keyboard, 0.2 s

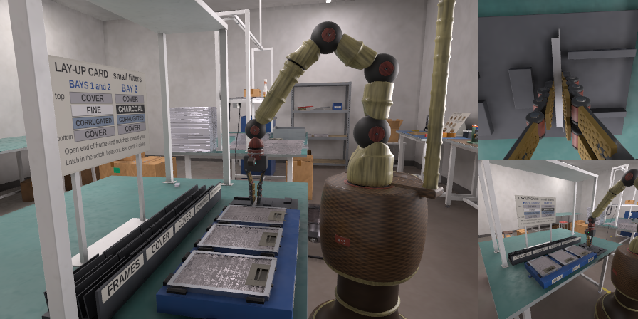R 60 374 1213, 0 100 0, -98 0 21, 9. Base. Camera 1152, 0 17 98, 100 2 0

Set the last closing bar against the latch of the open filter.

> r13 s1 x3
